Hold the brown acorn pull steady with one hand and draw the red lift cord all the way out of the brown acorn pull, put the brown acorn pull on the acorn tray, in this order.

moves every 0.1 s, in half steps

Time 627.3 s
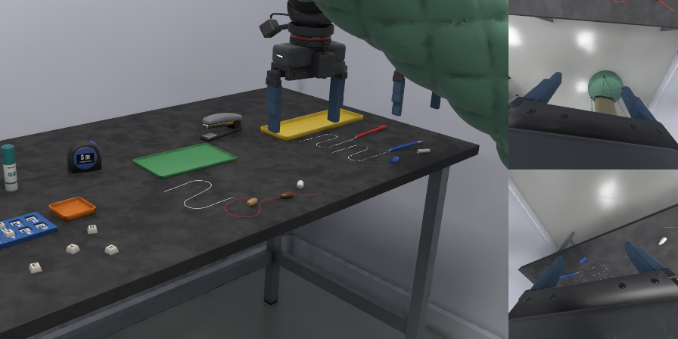C521 R594601606500600500417500444110e718564621 L524581507500600500583500556110e500490388

R502498498500500500495 L502498498500500500495
R495502495498506500500 L501502506500506500500
R484506490495514497486 L500512518502514500486
R469514483489526494500 L497526534502524502500
R454522474485538493489 L494538548504534503489
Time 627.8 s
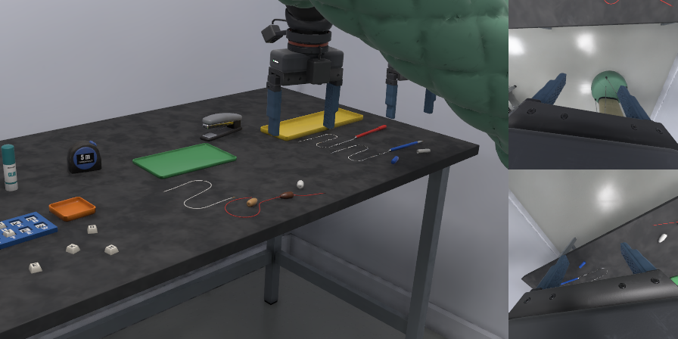C521 R590603604502600496412500452096e713565621 L524584511499600501588500548095e498490392

R443528470481546494500 L494544560506540501500
R438530466479548494490 L493548564506544501489
R434530464478550495500e431530496 L492550566506546501500
R434528464478550497489 L493550564506546501490
R434528464477552501500 L495548564506548501500
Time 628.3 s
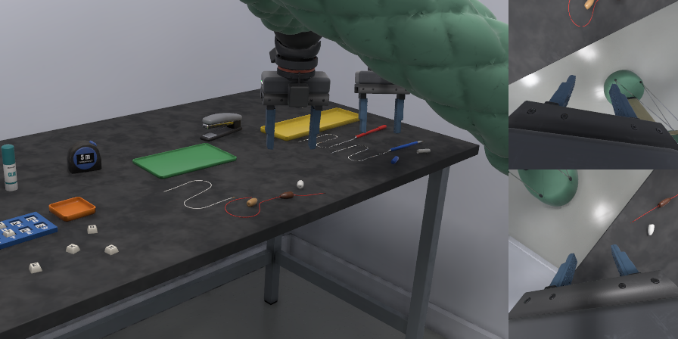C521 R571612595501597474400501498064e697571621 L521598529500600505600500507063e493494410

R434528464477552503489 L495548564506548501489
R430528465478552506500 L494550568508548500500
R429530467478552506490 L492550566508546500489
R429528467480550508500e470546489 L493548564506546499500
R427528468479552512491e476548489 L492550566506546499491
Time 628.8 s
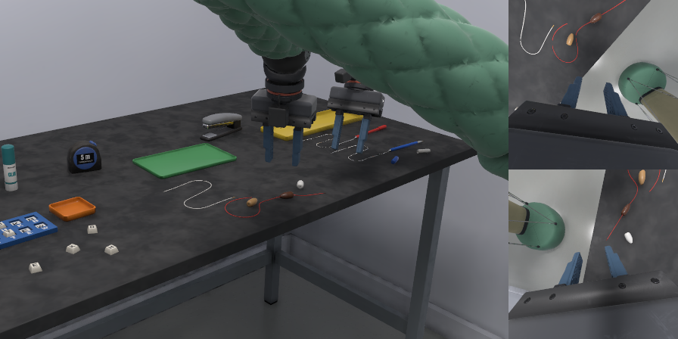C521 R553620587482590460410501543035e689582619 L518612546504599509594500465033e489502427

R427528470481552514500e478546489 L492550566507546497500
R427528470483552515500 L494552566507546497500
R427526470484552517500 L495550564505546497500
R426524472484552519500 L495548564505546497500
R430526475486550519500 L493548562505546497500
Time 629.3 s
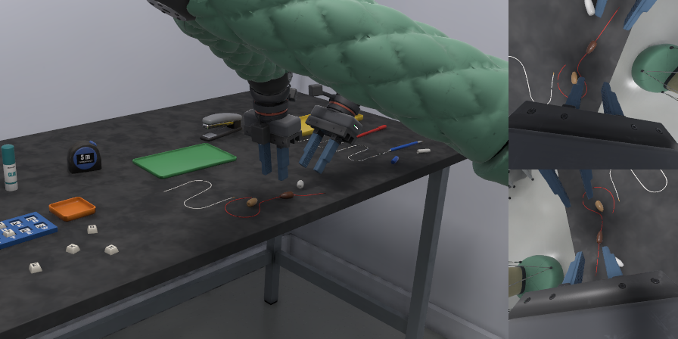C521 R533628579452579462438501579034e685593616 L516626564511599510571499430032e486515444

R435522478490546520500 L494544556505542497500
R447518481492538517500 L496534546504534499500
R460512485495530513500 L499526535504526499500
R477506491498518510500e485516493 L500512520502516498500
L500504508
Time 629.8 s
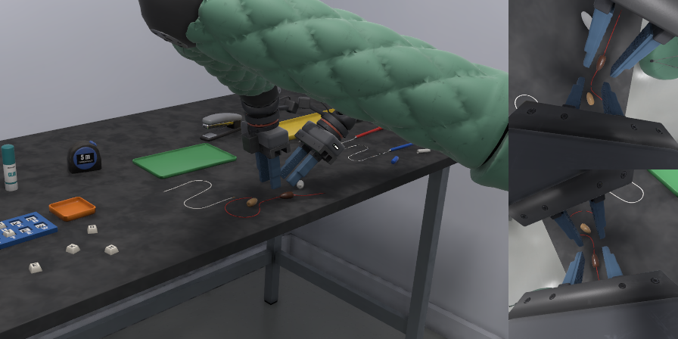C521 R522632576435571472461500592034e682600614 L514634573515598509552499415032e485524454

hold
L504496499
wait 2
R502496500
R504494499 L504494499
R504494499
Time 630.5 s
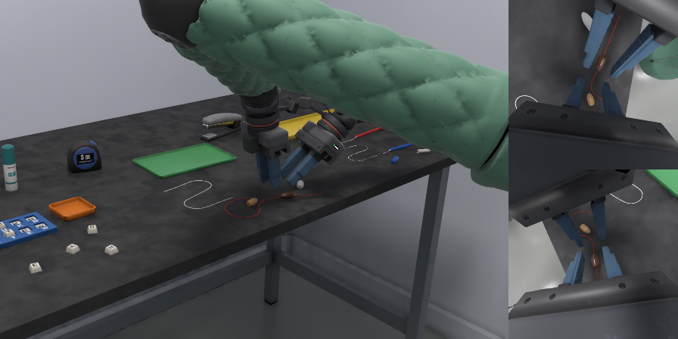C521 R522632576435571472461500592034e682600614 L515633573515598509553500415032e485524455

hold
L502496498
hold
R502500498500500500497 L502500498500500502493
R503508496 L503510496
R501518496 L503520496500500500489
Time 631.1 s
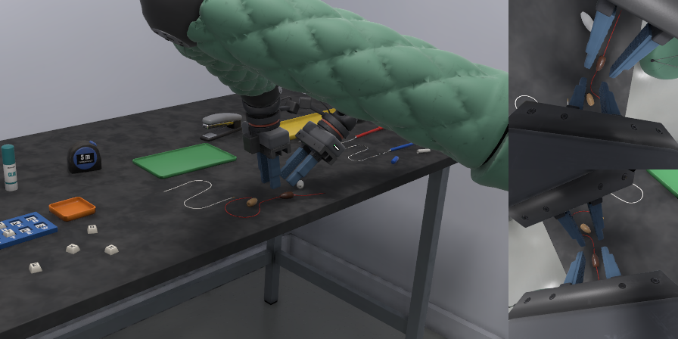C521 R522633576435571472461500592031e682600614 L515634573515599509553500415025e485524455

R501524496 L501530496
R501528496500498500500 L501532496e504514528
R503524496 L501528496e508506530
R504516499 L502518498e506506528
R504508499 L502510498e503512523
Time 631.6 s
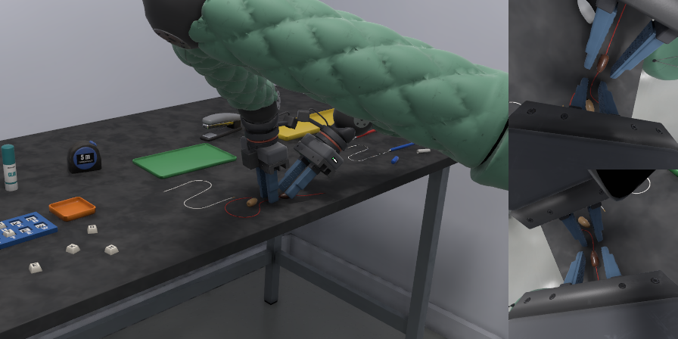C521 R522640575435571472460500592031e682604613 L514642572515598509553500415021e486525458

R502504498 L504504501
R500502498
hold
L502502498
hold
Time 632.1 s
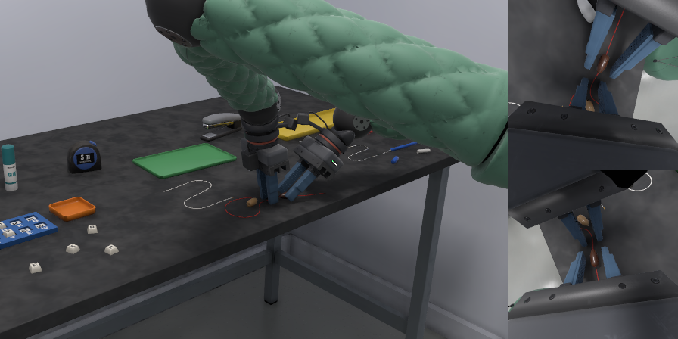C521 R522641575435571472460500592031e682605612 L514642572515598509553500415020e486525458

hold
R502496498500500500476 L504502501500500500480
hold
hold
hold
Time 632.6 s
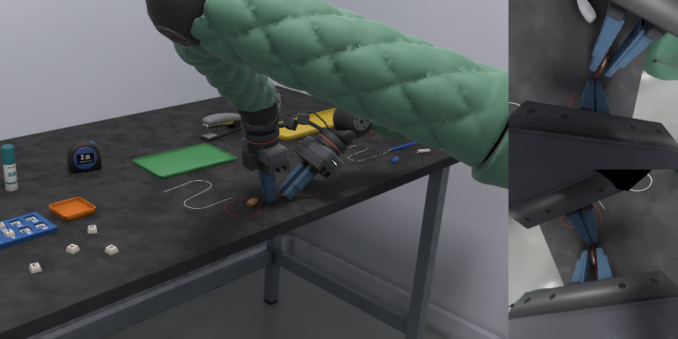C521 R522641575435571472460500592014e682605612 L515642572515598509553500415000e486525458

hold
L505496497
L508486491
L510470482
L510454471
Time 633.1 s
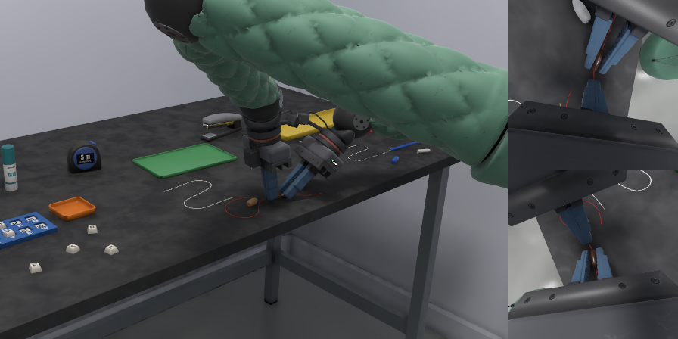C521 R522641575435571472460500592014e682605612 L516639570515598509553500415000e486523456

L502448462
L489448455
L474452450
L460454449
L452454445
